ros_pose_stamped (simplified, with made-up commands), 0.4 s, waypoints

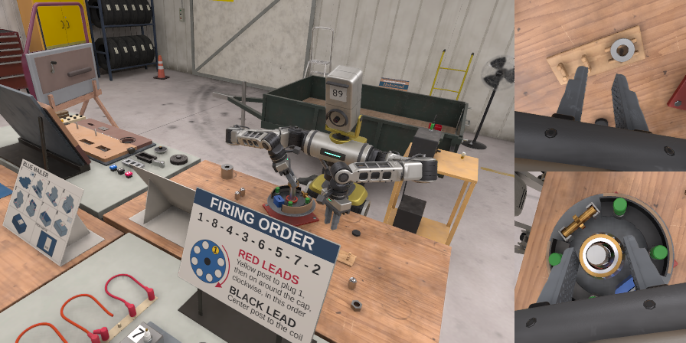R 302 -86 169, -26 48 -84, 88 48 0, 49. L 461 151 150, 0 0 -100, -51 -86 0, 27. Base. Camera 1434 422 865, -75 -46 -47, -55 83 6
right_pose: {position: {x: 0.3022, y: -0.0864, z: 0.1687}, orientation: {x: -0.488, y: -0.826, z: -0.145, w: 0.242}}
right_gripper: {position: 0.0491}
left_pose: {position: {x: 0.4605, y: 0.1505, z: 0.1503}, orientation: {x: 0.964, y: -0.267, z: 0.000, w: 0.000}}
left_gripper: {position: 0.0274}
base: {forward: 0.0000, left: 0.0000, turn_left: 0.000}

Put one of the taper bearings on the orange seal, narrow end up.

right_pose: {position: {x: 0.3020, y: -0.0861, z: 0.1291}, orientation: {x: -0.489, y: -0.825, z: -0.146, w: 0.243}}
right_gripper: {position: 0.0389}
left_pose: {position: {x: 0.4604, y: 0.1505, z: 0.1503}, orientation: {x: 0.964, y: -0.267, z: 0.000, w: 0.000}}
base: {forward: -0.0002, left: -0.0001, turn_left: 0.000}
